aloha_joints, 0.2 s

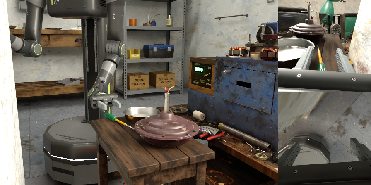R joints 8 2 107 3 -115 3, 424 -234 624, 0 0 -100, 0 -100 0, 110. L joints -15 -7 60 -129 -62 -38, 343 344 511, 66 75 -1, 75 -66 -1, 50. Torso joints 572. Camera 1217 816 778, -91 -36 -21, -37 93 0
[-0.262, -0.118, 1.046, -2.260, -1.084, -0.669, 0.45, 0.142, 0.042, 1.873, 0.048, -2.008, 0.049, 1.00, 0.572]

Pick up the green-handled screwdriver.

[-0.247, -0.110, 1.012, -2.266, -1.089, -0.635, 0.46, 0.141, 0.042, 1.874, 0.049, -2.008, 0.050, 1.00, 0.572]
